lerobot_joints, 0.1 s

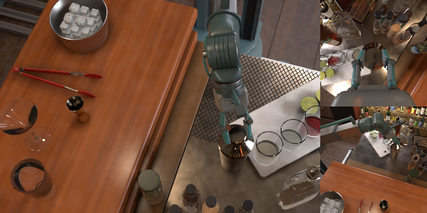R joints -14 108 138 137 12 -75 161, 834 250 221, 48 33 -81, 56 -83 -1, 43. Torso joints 642. Base. Camera 1272 289 1296, -38 -21 -90, -33 94 -8
{"j1.pos": -14.5, "j2.pos": 108.5, "j3.pos": 137.6, "j4.pos": 137.0, "j5.pos": 12.0, "j6.pos": -74.7, "j7.pos": 160.8, "grip.pos": 45, "t1.pos": 642.4, "forward.pos": 0.0, "left.pos": 0.0, "turn_left.pos": 0.0}

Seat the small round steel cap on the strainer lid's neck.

{"j1.pos": -14.5, "j2.pos": 108.4, "j3.pos": 138.2, "j4.pos": 137.6, "j5.pos": 11.7, "j6.pos": -75.0, "j7.pos": 160.8, "grip.pos": 68, "t1.pos": 642.2, "forward.pos": 0.0, "left.pos": -0.2, "turn_left.pos": 0.0}
